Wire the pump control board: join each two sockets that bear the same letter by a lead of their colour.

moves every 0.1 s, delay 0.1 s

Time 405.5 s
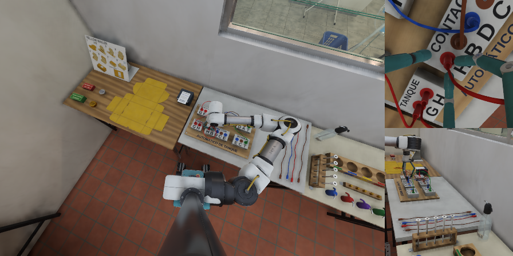C568 R531744350500600500462500407032t500464700i513508699m487508700e613655313

R499469499e502492493
R499467499e502490493
R499467500e501487494
R499468500e501485495
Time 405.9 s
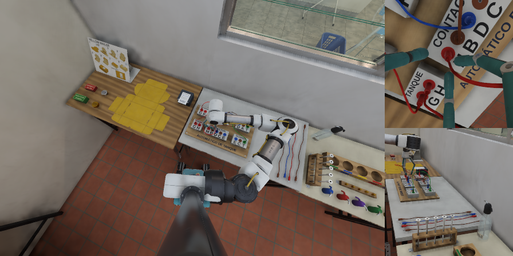C568 R531743353500600500462500407034t500460699i513508699m487508700e614660315

R499472499e501485495
R498473499e501484496
R498475499e501485496
R499476499e501485496
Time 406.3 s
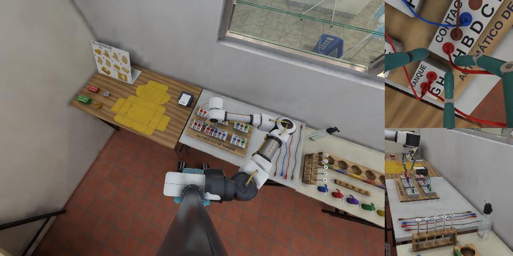C568 R531742355500600500462500407034t500460699i513508699m487508700e613664316

R499475499e501485496
R499475499e501485496
R499474499e501485496
R499474499e501485496
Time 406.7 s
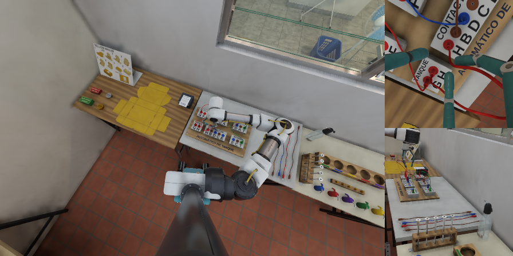C568 R531742356500600500462500407034t500460699i513508699m487508700e613666316

R499474499e501486496
R498475499e500488496
R498479499e500490495
R499486499e500497495
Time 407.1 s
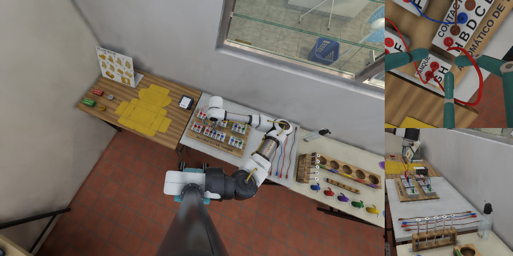C568 R531743357500600500462500407034t500460699i513508699m487508700e613670316

Re501503495
hold
hold
hold
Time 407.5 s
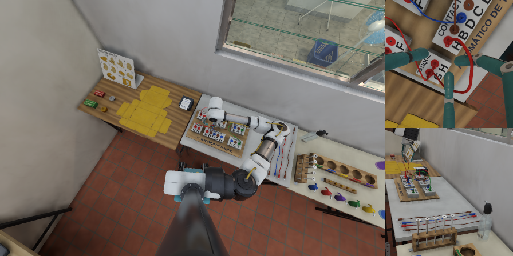C568 R531745357500600500462500407034t500460699i513508699m487508700e613674316

hold
R499485498500501500500
R501473497500503500500
R511461492500510500500
R523458486500518500500
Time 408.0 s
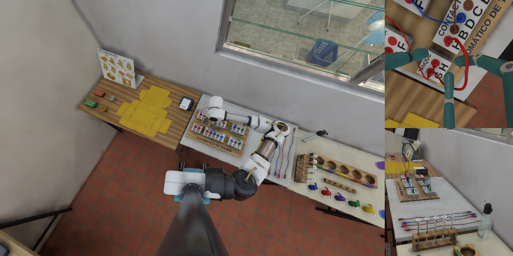C568 R531741357500600500461500408034t500460699i513508699m487508700e613673316

R540470483500528499500
R552486482500535499500
R562500483500538499500
R566507484500539500500
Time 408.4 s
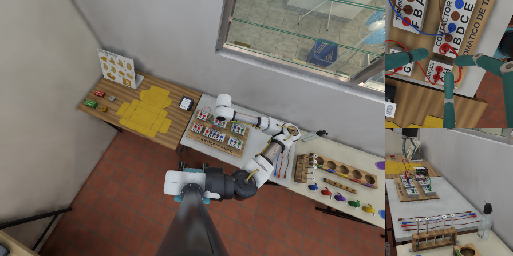C568 R542731353500600501438501421034t500460699i513508699m487508700e622667308

R567508482500539499500
R566509479500538499500e535488434
R565508475500536499500
R564509471500535499500
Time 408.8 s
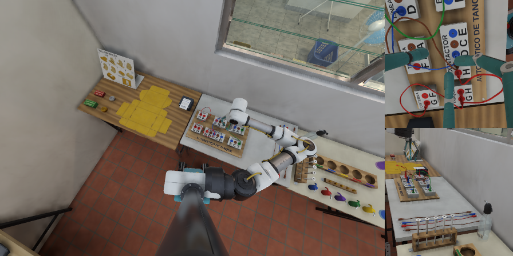C568 R564734347500600501410501456034t500460699i513508699m487508700e634665288

R563508467500534499500
R562508465500533499500
R560507463500532499500
R559507461500532499500
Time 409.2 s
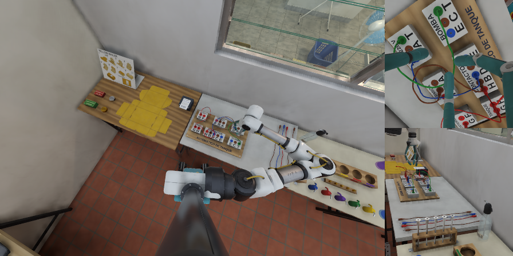C568 R585738338501600500400501494034t500460699i513508699m487508700e641660266

R558507459500532499500
R557507458500532499500
R556507456500533499500
R554508454499533499500e492476441
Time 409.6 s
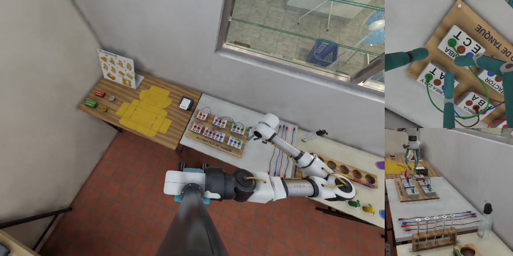C568 R605741326501600500405501530034t500460699i513508699m487508700e643652244

R552508451499533499500e489477442
R549508449499534499500
R546508446500535499500
R543509444500537499500
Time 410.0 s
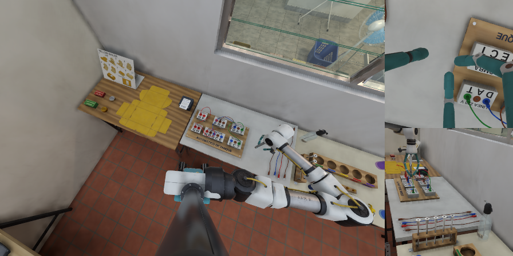C568 R623744311502600498423502563034t500460699i513508699m487508700e640644226

R541511442500538499500
R540514442499539499500e481484461
R540519446499540500500e484490470
R541525451499540500500e489496480
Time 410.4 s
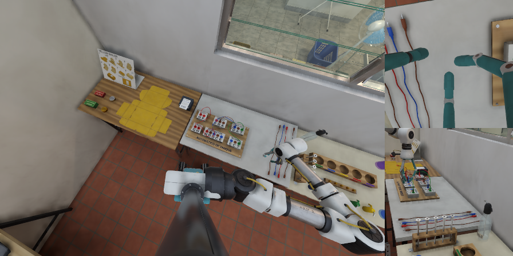C568 R637749293502600498456503590034t500460699i513508699m487508700e634636211

R543533458499540500500e496500492
R542541464499539499500e502506501
R537550472499538499500e509513512
R531557478500536499500e513518520
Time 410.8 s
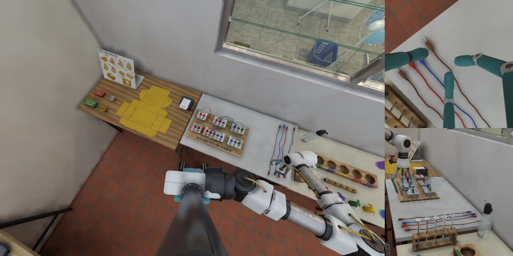C568 R652759278499600496500504600034t500460699i513508699m487508700e631635206

R521561485500530499500e516523527
R513561491500523499500
R506555496
R502545498500506499500
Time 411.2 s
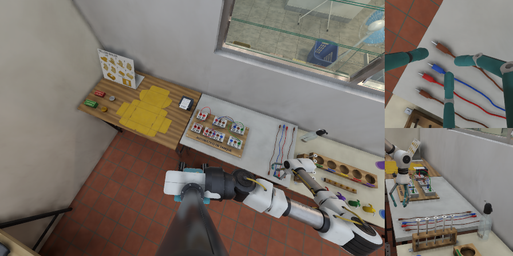C568 R660779272498600496536504593034t500460699i513508699m487508700e635641213

R499528499
hold
hold
hold
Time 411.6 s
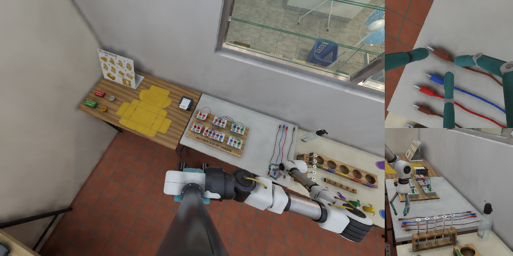C568 R661791271499600496541504591034t500460699i513508699m487508700e638645220

R498499500500500500500
hold
hold
R498504500
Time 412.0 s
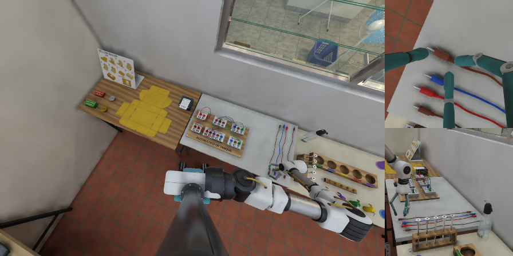C568 R661791271499600496541504591034t500460699i513508699m487508700e638645220

R499510499
R499515499
R500517499
R499515499
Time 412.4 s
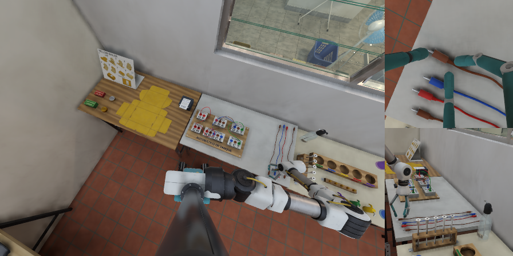C568 R661794271498600496541504591034t500460699i513508699m487508700e639647222

R498511500
R499506500
hold
hold
